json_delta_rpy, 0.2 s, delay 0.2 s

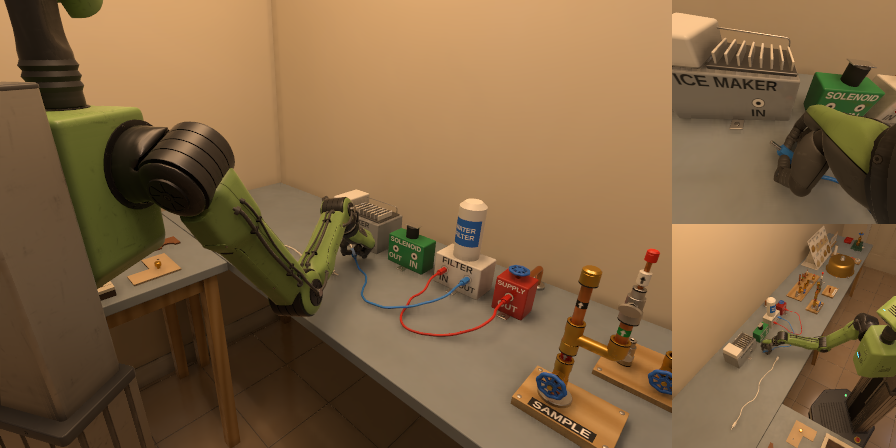R 624 -284 18, 23 31 -92, 57 -81 -12, 2, tips 18 35 105, 18 57 108, 7 46 63, -10 43 55. Base. Camera -377 -497 567, 89 24 -40, 26 -97 0

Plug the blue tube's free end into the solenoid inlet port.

{"arm": {"position": {"x": 2.8, "y": 11.2, "z": -9.1}, "rotation": {"roll": -1.7, "pitch": -1.7, "yaw": 4.3}, "grip": 0.00}}
